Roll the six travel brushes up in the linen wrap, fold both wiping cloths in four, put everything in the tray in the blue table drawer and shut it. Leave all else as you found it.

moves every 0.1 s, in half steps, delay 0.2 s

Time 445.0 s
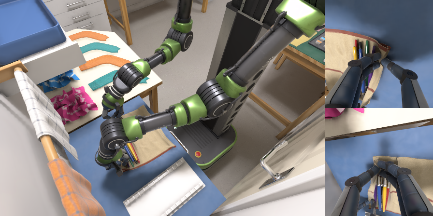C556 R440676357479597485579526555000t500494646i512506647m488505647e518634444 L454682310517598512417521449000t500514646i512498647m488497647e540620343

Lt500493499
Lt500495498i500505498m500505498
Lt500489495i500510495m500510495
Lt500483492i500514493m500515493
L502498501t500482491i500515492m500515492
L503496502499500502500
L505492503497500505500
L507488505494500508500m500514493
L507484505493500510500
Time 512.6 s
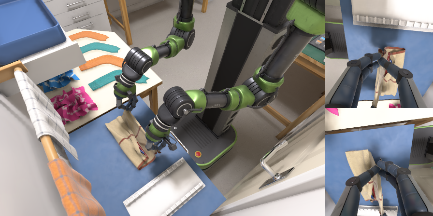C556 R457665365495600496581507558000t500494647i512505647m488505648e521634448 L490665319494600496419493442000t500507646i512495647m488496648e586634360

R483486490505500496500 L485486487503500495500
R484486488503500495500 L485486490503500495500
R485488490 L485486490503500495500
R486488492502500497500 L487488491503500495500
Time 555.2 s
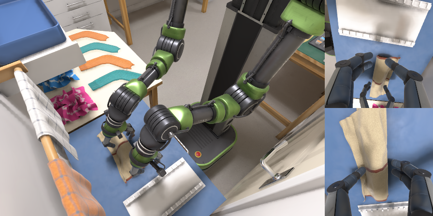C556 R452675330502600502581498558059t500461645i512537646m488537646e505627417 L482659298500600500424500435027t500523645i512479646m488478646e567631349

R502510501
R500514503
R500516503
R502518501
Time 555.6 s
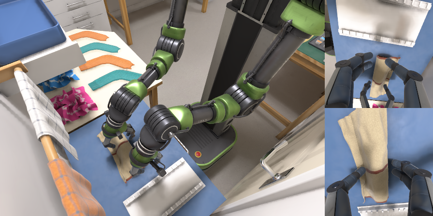C556 R453677330502600502581498558059t500461645i512537646m488537646e505627417 L482659298500600500424500435027t500523645i512479646m488478646e567631349

R502518501
R502516501
R500512503
R500510503
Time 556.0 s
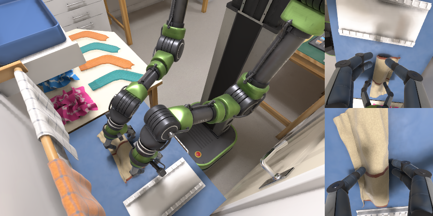C556 R453680330502600502581498558059t500461645i512537646m488537646e505627417 L482659299500600500424500435027t500523645i512479646m488478646e567631349

R502508501
R502506501
hold
hold
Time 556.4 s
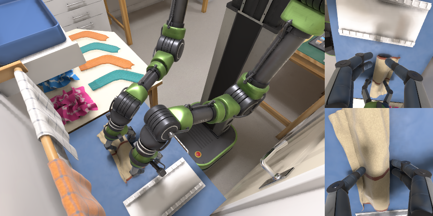C556 R452682331502600501581498558059t500461645i512537646m488537646e506627417 L482659299500600500424500435027t500523645i512479646m488478646e567631349

hold
Rt500505500i500495500m500495500
hold
Rm500495500
Rt500505500i500495500m500495500
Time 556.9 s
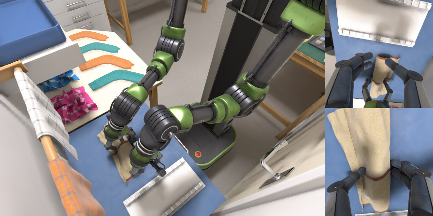C556 R453683330502600501581498558054t500464645i512534646m488535647e506627417 L482659299500600500424500435027t500523645i512479646m488478646e567631349

Rm500495500
Rt500505500i500495500m500495500
Rt500501500m500495500
Rt500501500i500495500m500494500
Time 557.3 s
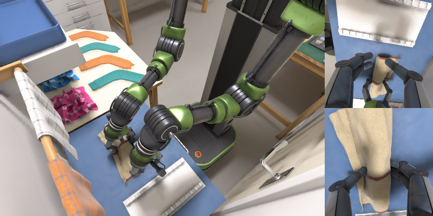C556 R453683330501600501581498558051t500465645i512532647m488532647e506627417 L482659299500600500424500435027t500523645i512479646m488478646e567631349

Ri500495500
Rt500501500i500495500m500494500
Rt500501500i500494500m500493500
Rm500493499
Rt500501500i500494499m500493499
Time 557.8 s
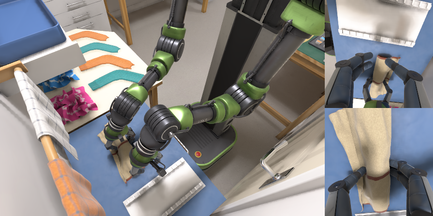C556 R453683331502600501581498558051t500463646i512530647m488531647e506627417 L482659299500600500424500435027t500523645i512479646m488478646e567631349

Rt500501500i500493499m500492499
Rt500501500m500493499
Rt500500499m500493499
Ri500494499m500498499
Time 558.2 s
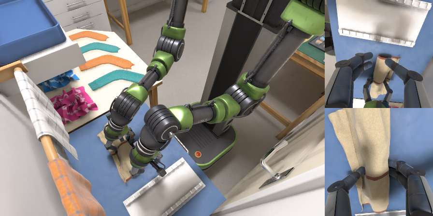C556 R453683331502600501581498558051t500460646i512528647m488528647e506627417 L482659299500600500424500435027t500523645i512479646m488478646e567631349

Rt500500499i500494499
Ri500494499
Rt500501501
Rt500501501i500494500
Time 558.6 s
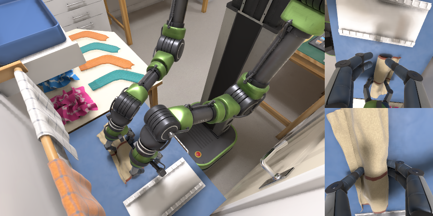C556 R453683331502600501581498558051t500458645i512525647m488526647e506627417 L482659299500600500424500435027t500523645i512479646m488478646e567631349

Rt500501501
Rt500501500i500494499
Rt500500499i500492499
hold
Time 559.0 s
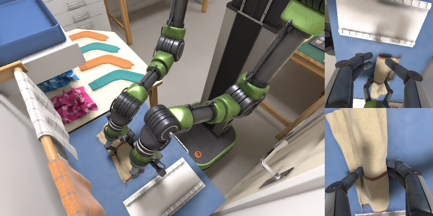C556 R453683331501600501581498558051t500457646i512524648m488526647e506627417 L482659299500600500424500435027t500523645i512479646m488478646e567631349

Rt500503500i500496499m500498500
Rt500508500i500494498m500496499
Rt500511500i500492497m500493499
Rt500511500i500491497
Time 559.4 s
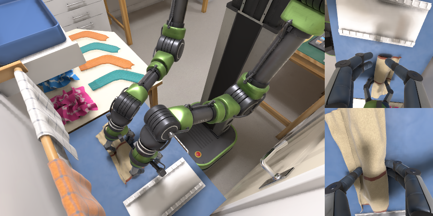C556 R453683330502600501581498558052t500455645i512521648m488525647e506627417 L482659299500600500424500435027t500523645i512479646m488478646e567631349

Rt500511499
Rm500494498
Ri500490497
hold
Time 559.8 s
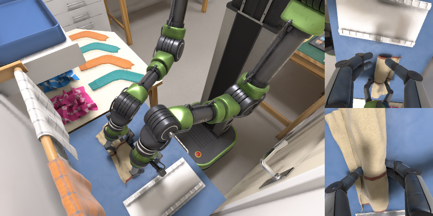C556 R452683330501600501581498558049t500457645i512522647m488524647e506627417 L482659299500600500424500435027t500523645i512479646m488478646e567631349

hold
hold
hold
hold
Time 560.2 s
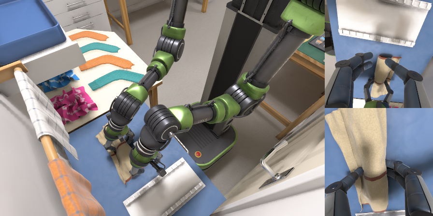C556 R453682330501600501581498558049t500457645i512522647m488523646e506627417 L482659299500600500424500435027t500523645i512479646m488478646e567631349

hold
hold
hold
hold
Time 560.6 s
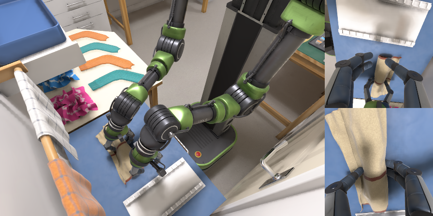C556 R452682330501600501581498558048t500457645i512522647m488523646e506627417 L482659299500600500424500435027t500523645i512479646m488478646e567631349

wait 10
R502500501
hold
R502498501
R500498503
R500498503
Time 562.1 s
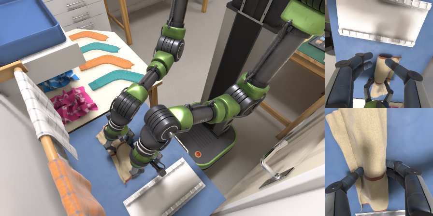C556 R453682330501600501581498558048t500457645i512522647m488523646e506627417 L482659299500600500424500435027t500523645i512479646m488478646e567631349

R500498503t500506500i500493499m500497500
hold
R502498501
R502498501t500506500
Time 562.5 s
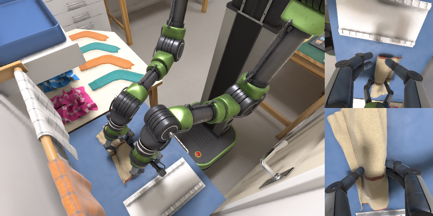C556 R452682330501600501581498558046t500458645i512520647m488522646e505627417 L482659299500600500424500435027t500523645i512479646m488478646e567631349

R502498501t500506500m500496499
R500498503t500506500i500494498
R500496503t500506500i500494498m500496499
hold
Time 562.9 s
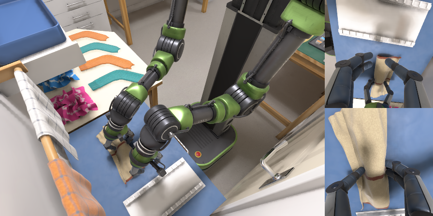C556 R452681330501600501581498558044t500460645i512519647m488522646e505627417 L482659299500600500424500435027t500523645i512479646m488478646e567631349

R502496501
R502496501i500494499
R502496501t500505500m500497500
R502496501t500506499i500494498m500497499
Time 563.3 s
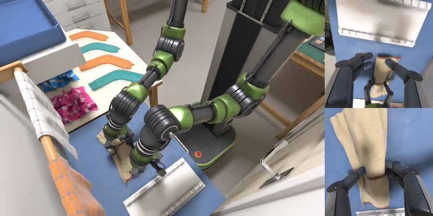C556 R452681330502600501581498558041t500462645i512518647m488520646e505627417 L482659298500600500424500435027t500523645i512479646m488478646e567631349

R502496501t500507499i500493498m500496499
R502496501t500508499i500492498m500495499
R500496503t500507499i500492498m500495499
R499496502t500503500i500495499m500498500
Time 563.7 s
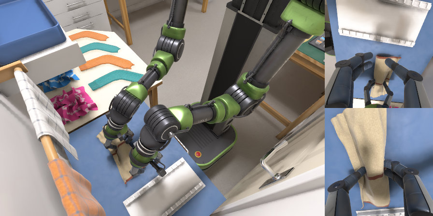C556 R453680330502600501581498558035t500465645i512515646m488518645e506627417 L482659299500600500424500435027t500523645i512479646m488478646e567631349

R499496502t500503500i500495499m500497500
R500496500i500495499
R502496501t500504500i500495499m500497500
Rt500505499i500494498m500496499
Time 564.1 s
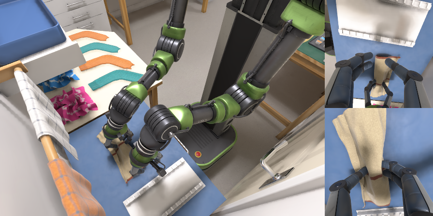C556 R452680330502600502581498558027t500469645i512511646m488514645e505627417 L482659299500600500424500435027t500523645i512479646m488478646e567631349

Rt500506499i500493498m500495499
Rt500507499i500493498m500495499
Rm500495499
Rt500507499i500493498
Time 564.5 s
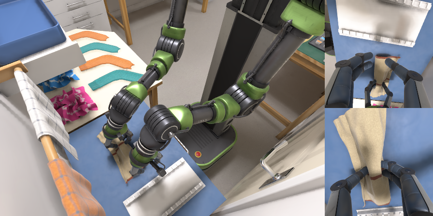C556 R452679330502600501581498558024t500470645i512509646m488513645e505627417 L482659299500600500424500435027t500523645i512479646m488478646e567631349

Rm500495499
hold
Rm500494498
Rt500508498i500492497
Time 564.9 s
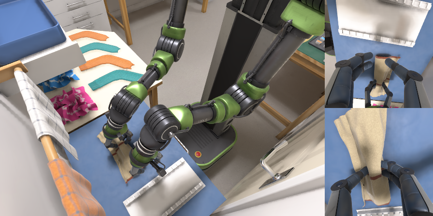C556 R452679330502600501581498558023t500471645i512509646m488512646e505627417 L482659299500600500424500435027t500523645i512479646m488478646e567631349

hold
hold
hold
Rt500507499
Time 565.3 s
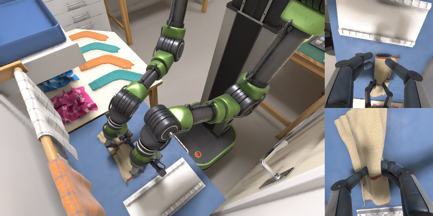C556 R452679330502600501581498558023t500471645i512509646m488512646e505627417 L482659299500600500424500435027t500523645i512479646m488478646e567631349

hold
hold
hold
hold
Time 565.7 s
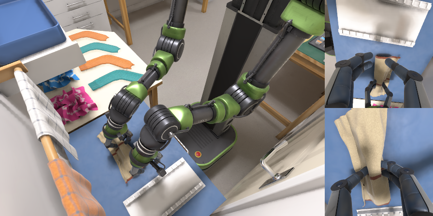C556 R452679330502600501581498558023t500471645i512509646m488512646e505627417 L482659299500600500424500435027t500523645i512479646m488478646e567631349

hold
hold
hold
hold
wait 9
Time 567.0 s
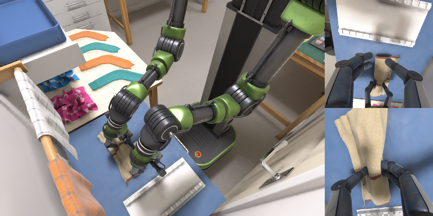C556 R452679330501600501581498558023t500471645i512509646m488512646e505627417 L482659299500600500424500435027t500523645i512479646m488478646e567631349

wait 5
R500498503
R500496503
R500492503
R502492501t500508498
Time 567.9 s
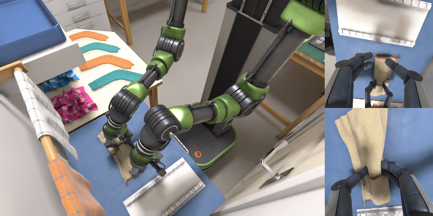C556 R452679330501600501581498558022t500471645i512508646m488511646e505627417 L482659299500600500424500435027t500523645i512479646m488478646e567631349

R502492501i500493498m500495499
R502490501t500505499
R502490501t500504500i500495499m500497500
R502490501t500504500i500495499m500497500
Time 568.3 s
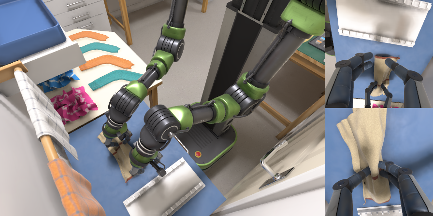C556 R453678331502600501581498558011t500477643i512503645m488506645e505627417 L482659299500600500424500435027t500523645i512479646m488478646e567631349

R502490501i500496499m500497500
R500490500t500504499i500495499m500497499
R499490502m500496499
R500490503t500504499i500496499
